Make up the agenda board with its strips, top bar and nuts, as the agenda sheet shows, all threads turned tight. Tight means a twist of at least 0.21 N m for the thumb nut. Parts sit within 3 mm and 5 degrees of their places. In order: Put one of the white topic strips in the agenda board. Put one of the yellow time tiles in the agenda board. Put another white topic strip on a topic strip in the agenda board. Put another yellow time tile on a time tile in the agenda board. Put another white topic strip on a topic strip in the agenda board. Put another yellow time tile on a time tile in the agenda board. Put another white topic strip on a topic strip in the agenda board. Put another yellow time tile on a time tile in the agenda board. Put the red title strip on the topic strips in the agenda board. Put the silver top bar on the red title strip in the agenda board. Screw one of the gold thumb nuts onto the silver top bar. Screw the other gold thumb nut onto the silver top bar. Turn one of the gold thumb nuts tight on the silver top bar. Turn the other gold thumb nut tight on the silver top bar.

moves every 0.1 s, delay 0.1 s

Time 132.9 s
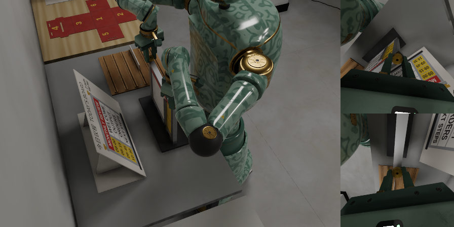C550 R479727520499600500411499455025e450692582 L504727457500600501430500429025e524687388

R501499500500549499500 L501501499499549500500
R501499500500529499500 L500501499499529500500
R500499500500510499500
L500501499500501500500
hold
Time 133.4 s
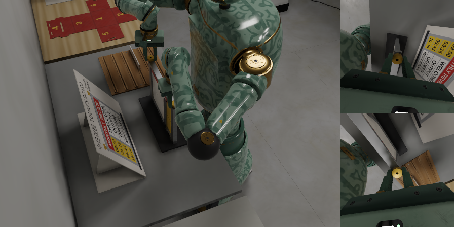C550 R479727520500600500400500501025e451695581 L504727457500600501405500469025e523692389

hold
L500500500500500500500
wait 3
R500499500500500500513 L500500500500499500513
hold
L500500500500500500500
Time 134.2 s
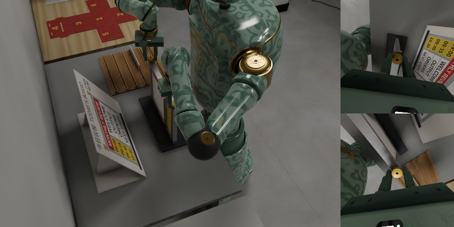C550 R479727520500600500400500501038e450695581 L504727457500600501405500469038e523692389

R501500500
R501500500500498500500 L501499500500498500500
R501500500500481500500 L501499500500480500500
R500500501500459500500 L500499500500459500500
R500500501500447500500 L500499500500448500500
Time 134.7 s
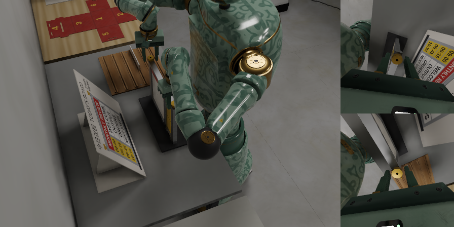C550 R479727520500600500402500480038e450694582 L504727457500600501414501449038e523690389

R501499500500444500500 L501499500501445500500
R501499500500445501500 L501499500501445501500e504483498
R500499500499446501500 L500499500500445501500
R500499500499446500500 L500500501500446500500
R500500501500445500500 L501500501501446500500
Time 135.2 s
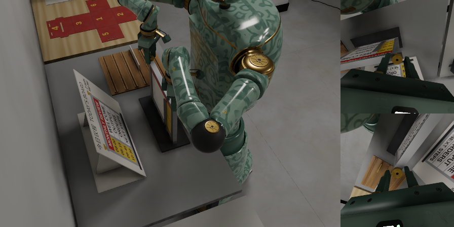C550 R479727520500600500479500402038e450684585 L504727457500600500512500401038e525677387

R501500500500445500500 L501499500501445500500
R501499500500445500500 L501499500501445500500
R500499501500445500500 L500499500500445501500
R500499501500445500500 L500499500500445500500
R501499500499445500500 L500499501501445500500
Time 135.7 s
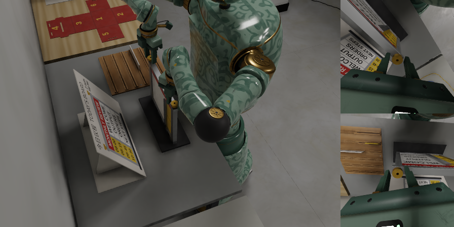C550 R479727520500600500575500434038e451676586 L504727457500600500592500462038e527666388

R501499500499445500500 L501499500501446500500
R500500500500445501500 L501499500501446500500
R500500500500445501500 L501499501501445500500
R501499500500446500500 L501499500500445500500
R500499501500445500500 L500500500500445500500e502485505
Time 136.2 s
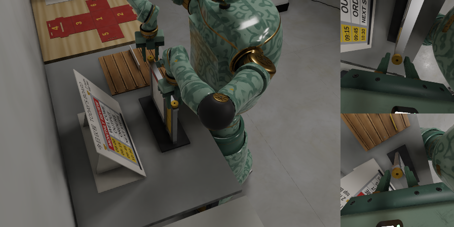C550 R479727520500600500595500533038e452670586 L504727457500600499579500561038e529655391

R500500501500445500500 L500500501501445500500
R500500500500445500500 L501499501501445500500
R501499500500445500500 L501499500501446500500
R501499500500445500500 L501499500501445500500
R500499500500445500500 L501499500500445500500
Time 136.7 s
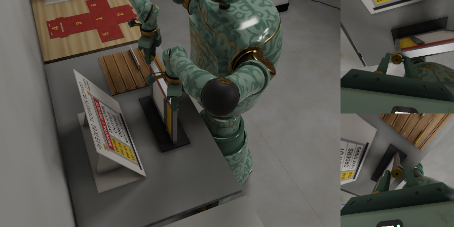C550 R479727520500600500518500598038e453665586 L504727457500600500485500599038e531646394

R500500500500445500500 L501499501500446500500
R500500500500445500500 L500500501501446500500
R501499501500446500462 L501500500501447500462
R501499500500464500500 L501499500500464500500
R500500500500486500500 L500499501500486500500
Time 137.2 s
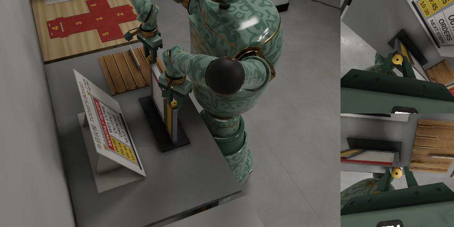C550 R479727520500600500431500572025e454661586 L504727457500600500411500547025e533635401

R500500501
R500500501500502500500 L500499500500502500500
R500500501500520500500 L500499500500519500500
R500500501500542500500 L500499500500541500500
R500500501500553500500 L500499500500553500500
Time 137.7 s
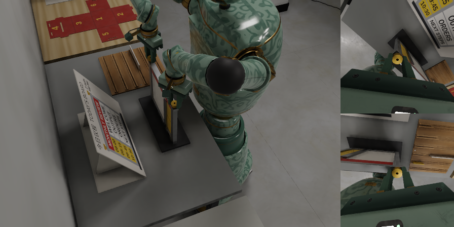C550 R479727520500600500445500584025e454662586 L504727457500600500421500562025e533636400

R500500501500556500500 L500499500499556500500
R500500501500556500500 L499499500499555500500
R500500501500556500500 L499499501500555500500
R500500501500557499500 L499499501500555500500
R500500501500556499500 L499499501500555501500
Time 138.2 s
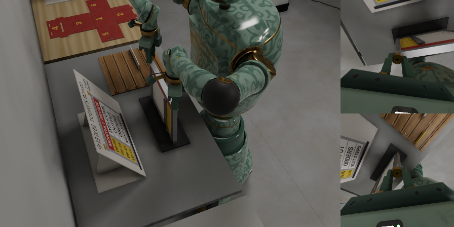C550 R479727519500600500546500589025e452666586 L504727456501600500515500599025e530647394

R500500501500555500500 L499499502500555501500
R500500502500555500500 L499499502499555500500
R500500502500555500500 L499499502499556500500
R500500502500555499500 L499499502500556501500
R500500502500556499500 L500499502500556501500
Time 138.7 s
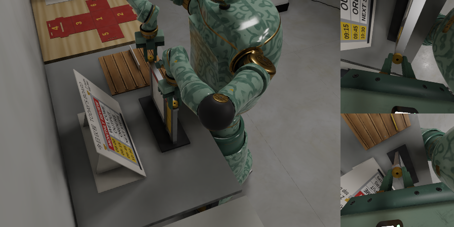C550 R479727519500600500600500493025e451673586 L504727456500600500597500525025e528660389

R500500502500556500500 L500499502500555500500e495521496
R500500502500555500500 L500499503499555500500
R501500502500555499500 L500499502500555500500
R501500502500555499500 L501499502500555500500
R501500502500555499500 L501500502500555500500
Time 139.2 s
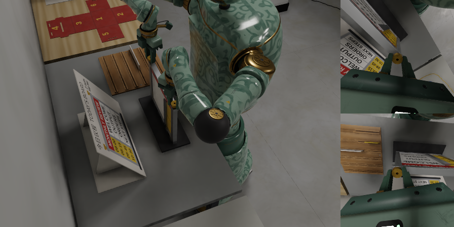C550 R479727520500600500542500409025e451680586 L504727456500600500569500428025e526670387

R501500501500555500500 L501500502500555500500
R501500501500555500500 L501500502499555500500e496521499
R501499501500554499500 L502500501499555500500
R501499501500555499500 L502500501499555500500
R501499501500555499500 L502500500499555500500
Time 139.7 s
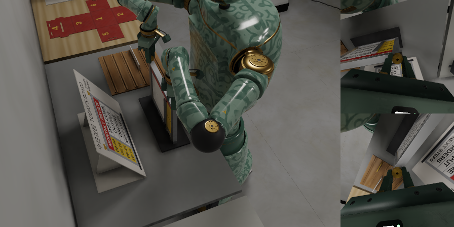C550 R479727520500600500452500412025e450686584 L504727457500600500482500402025e525679387

R501500501500555500500 L502500500499555500500e497523502
R501499501501555499500 L501500500499555500500
R501499500501554499500 L501500499499554500500
R501499500500537500500 L501500499499537500500
R500499500500514500500 L501500499499514500500
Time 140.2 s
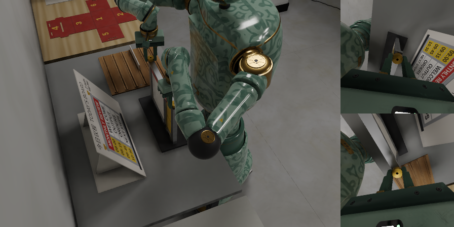C550 R479727520500600500400500494025e450694582 L504727457500600501407500463025e523690389

hold
hold
L500500500500500500500
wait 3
R500499500500500500513 L501500500500500500513
hold
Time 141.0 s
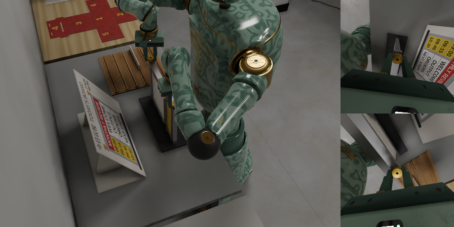C550 R479727520500600500400500501033e451694582 L504727457500600501405500469038e523691389

hold
L500499500
R501500500500494500500 L500499500500494500500
R501500500500474500500 L500500500500474500500
R501500501500455500500 L500500500500454500500
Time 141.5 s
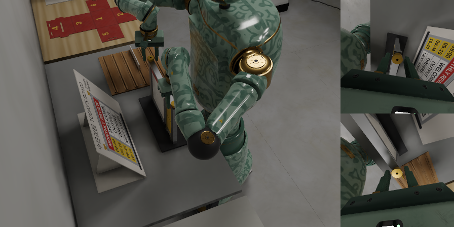C550 R479727520500600500400500491038e450694582 L504727457500600501408501460038e523691389

R501499500500447500500 L501499500500446500500
R501499500500445500500 L501499500501445500500
R500499500500445500500 L500499500501445501500e503483499
R500499500500445500500 L500499500501445501500
R500500501499445500500 L501499501501446500500
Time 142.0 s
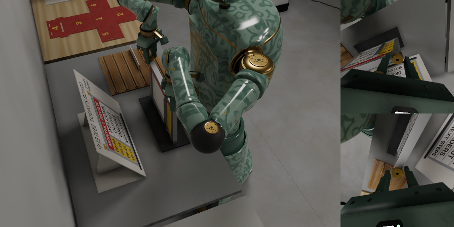C550 R479727520500600501465501406038e450684584 L504727457499600500497500400038e525678387

R501500501499444500500 L501499501501445500500
R501499500500445501500 L500499500500445500500
R500499500500445501500 L500500500500445500500
R500499500500445500500 L501500500501445500500
R501499501500445500500 L501499500501445500500
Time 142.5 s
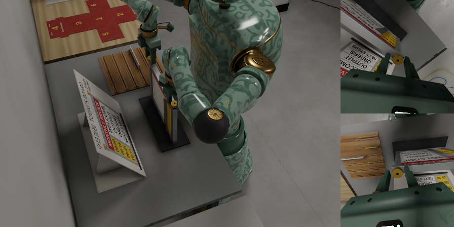C550 R479727520500600500564500424038e451677586 L504727457500600500586500448038e527667388

R501500500499445500500 L501499500501445500500
R500500500499445500500 L501499501501445500500
R500499500500445500500 L500499501500445500500
R500499500500445500500 L500499500500445500500
R500500500500444500500 L501499500501445500500
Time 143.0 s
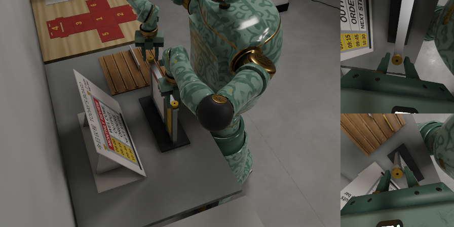C550 R479727520500600500598500518038e452671586 L504727457500600499587501549038e528656390

R501500501500444500500 L501499501501445500500
R501499500500445500500 L501499501501445500500
R500499500500446500500 L500500500501446500500
R500499500500445500500 L501500500500446500500
R500499500500445500500 L501499500500445500500
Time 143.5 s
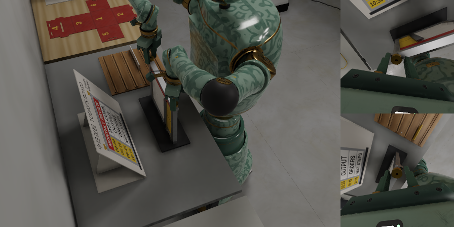C550 R479727520500600500532500595038e453665586 L504727457500600499500501600038e530646395

R501500501500445500500 L501499501501445500500
R501500501499445500500 L500499501501445500500e504483510
R501499500500445500500 L500499500501445500500
R500499500500450500462 L501500500500451500462
R500500500500470500500 L501500500500471500500
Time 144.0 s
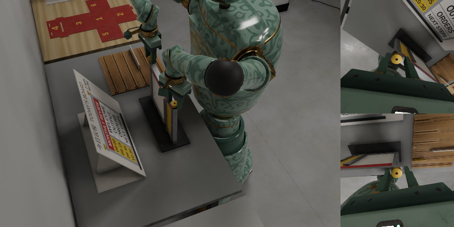C550 R479727520500600500442500582038e454662586 L504727457500600500419500559038e532637400

hold
hold
R500500501500506500500 L500499501500506500500
R500500501500526500500 L500499501500526500500
R500500501500546500500 L500499501500546500500
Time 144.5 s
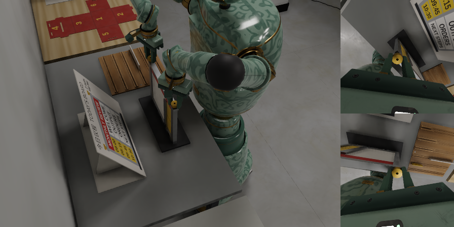C550 R479727520500600500442500582025e454662586 L504727457501600500419501559025e532636401

R500500501500555500500 L500499501500554500500
R500500501500555500500 L499499501500555500500
R500500501500556500500 L499499501500556500500
R500500501500555500500 L499499501500555500500
R500500501500555499500 L498499502500555500500
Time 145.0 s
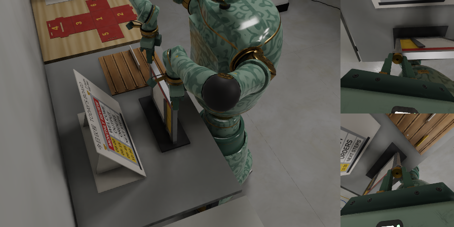C550 R479727520500600500542500591025e452666586 L504727456501600500511500599025e530647394

R500500501500555499500 L498499502500556501500
R500500501500555500500 L498499502500556501500
R500500501500555500500 L499499503500556501500
R500500502500556499500 L499499503500556500500
R500500502500555499500 L499499503500556500500e495524494
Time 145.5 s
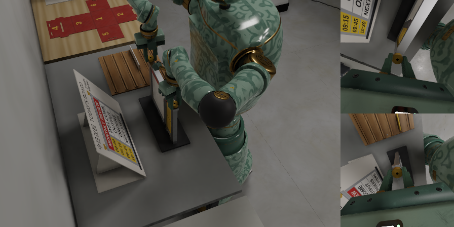C550 R479727519500600500600500508025e451672586 L504727456500600499592500540025e528658390

R500500502500555500500 L499499503500556501500
R500500502500555500500 L500499503500555501500
R501500501500555499500 L500499503500555500500
R501500501500555499500 L500500503500556500500
R501500501500555500500 L500500503500556500500
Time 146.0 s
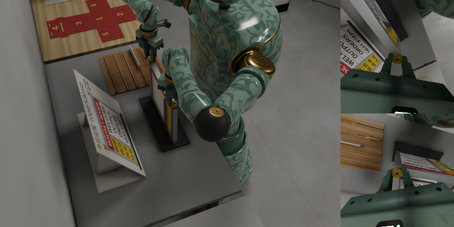C550 R479727520500600500555500417025e451679586 L504727456500600500579500439025e527669387

R501500501500555500500 L501500503500555500500
R501500501500555499500 L501500502500556500500
R501500501500555499500 L501500502499556500500
R501500501500555500500 L501500502499556500500
R501500501500555500500 L501500501500556500500e497523502
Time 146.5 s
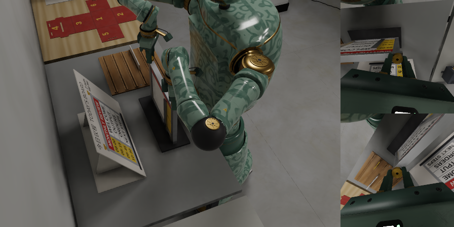C550 R479727520500600500455500411025e450686584 L504727457500600500486500401025e525679387

R501499501500555500500 L501500501500555500500
R501499501500555499500 L501500500499555500500
R501499500500555499500 L501500500499556500500
R501499500500550500500 L501500500499550500500e497520504
R501499500500529500500 L501500499499529500500
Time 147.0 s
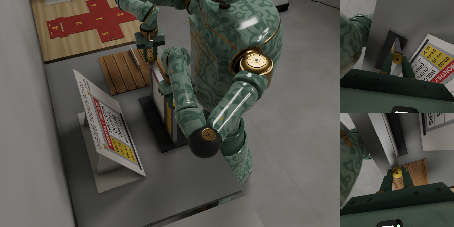C550 R479727520500600500400500493025e450694582 L504727457500600501408501461025e523690389

hold
R500499500500501500500 L500500499500501500500
hold
hold
R500499500500500500513 L500500499499500500513
hold
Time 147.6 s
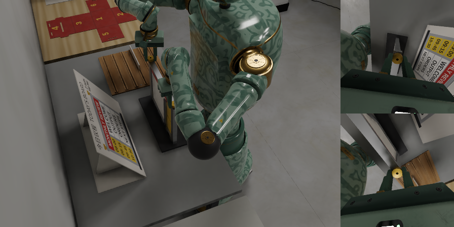C550 R479727520500600500400500500025e451694582 L504727457500600501405501469025e523691389

L500500499500499500500
R501500500
R501500501500496500500 L501499501500496500500
R501500501500476500500 L501499501500476500500
R500499500500455500500 L500499501500455500500
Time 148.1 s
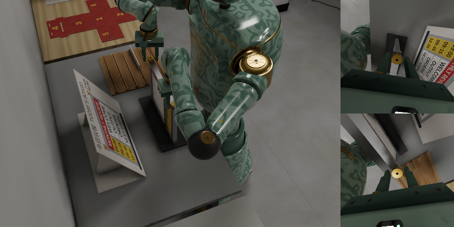C550 R479727520500600500400500498038e451694582 L504727457500600500406501467038e523691389

R500499500500446500500 L501499501501446500500
R501500500500445500500 L501499500501444501500e504483497
R501500500500444500500 L500499500501444501500
R500499500500444500500 L500500500501444500500
R500499500499445500500 L501500500501445500500
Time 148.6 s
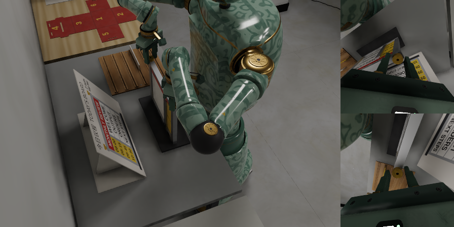C550 R479728520500600501455500411038e450684584 L504727457500600501486500401038e525679387

R501499500499444500500 L501499501500445500500
R501499501500444501500 L501499501500445500500
R500499501500445501500 L500499500501445500500
R500500500500445500500 L500499500501444500500
R501500500500444500500 L500499500500444500500
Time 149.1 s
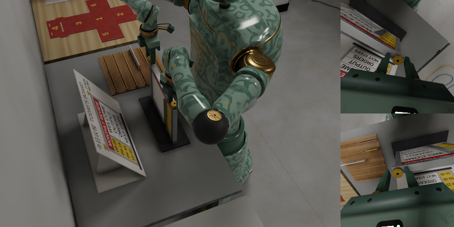C550 R479727520500600500556500417038e451677586 L504727457500600500580500440038e526667388

R500499501500444500500 L501499501500445500500
R500499501500445500500 L501499501501445500500
R501499500500445500500 L501499500501445500500
R501499499499444500500 L501499500501445500500
R500500500499444500500 L500500500500445500500
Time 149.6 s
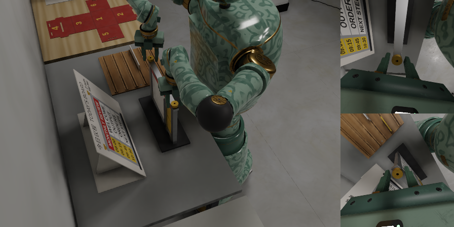C550 R479727520500600500600500499038e452671586 L504727457500600500595500532038e528658390

R500500501500445500500 L500500500500445500500
R500499501500444500500 L501499501501444500500
R501499500500444500500 L501499501501444500500
R501499500500444500500 L501499500500444500500
R500500500500448500462 L500499500500449500462e503485508
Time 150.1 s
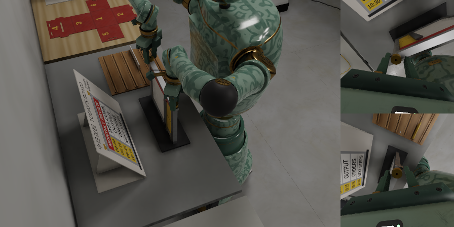C550 R479727520500600500538500592038e453665586 L504727457500600500507500600038e530645395

R500500500500468500500 L500499500501469500500
L501499502501489500500
hold
R501499501500504500500 L501499503501504500500
R500499501500523500500 L501499503500524500500
